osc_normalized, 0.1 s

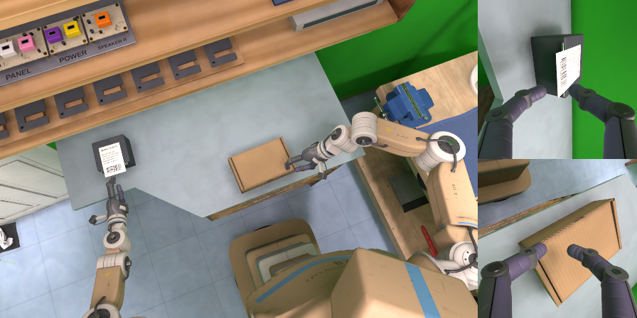R 407 -82 996, -2 53 -85, 33 80 50, 24, tips 0 -21 146, 0 19 146. L 549 522 979, 88 -1 -48, 48 0 88, 26, tips 0 22 146, 0 -21 147. Base. Camera 239 185 2087, 23 -9 -97, -32 -95 1

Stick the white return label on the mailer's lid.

[0.033, -0.019, 0.000, 0.012, 0.125, -0.182, 0.61, 0.000, 0.000, 0.000, 0.000, 0.000, 0.000, 0.000, 0.000, 0.000, 0.000, 0.000, 0.000, 0.58, 0.000, 0.000, 0.000, 0.000, 0.000, 0.000, 0.000, 0.000, 0.000]
